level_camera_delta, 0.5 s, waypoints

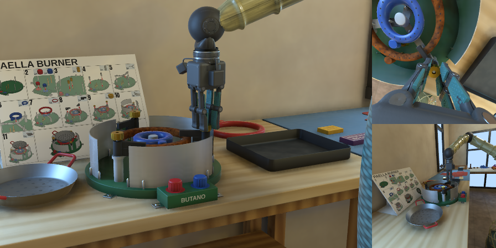R 48 289 1216, 0 100 0, 81 0 58, 22. Base. Camera 406, 0 24 97, 100 0 0

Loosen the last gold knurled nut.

R500500502500456500478 B500500500
